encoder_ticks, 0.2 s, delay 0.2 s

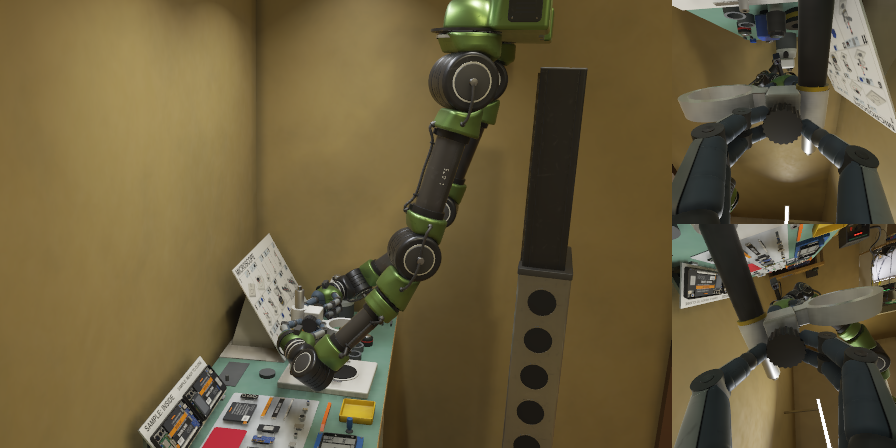R joints -4 10 40 111 -59 143, 457 35 949, -13 99 0, -98 -13 16, 32, tips 0 -24 145, 12 25 146, -12 25 146. L joints 27 7 38 108 -80 127, 445 141 949, 11 -99 0, 98 11 14, 31, tips 0 24 144, 12 -24 146, -12 -23 146. Torso joints 832. Base. Camera -105 1579 1591, 31 -92 -23, -95 -32 3
1999,2158,2501,3313,1377,3670,32,0,-24,145,12,25,146,-12,25,146,2350,2128,2485,3273,1135,3489,31,0,24,144,12,-24,146,-12,-23,146,832,0,0,2048

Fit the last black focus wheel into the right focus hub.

1983,2156,2506,3326,1389,3667,18,0,4,133,12,-1,136,-12,0,137,2350,2128,2485,3272,1135,3489,16,0,-9,128,12,6,134,-12,5,134,832,0,0,2048
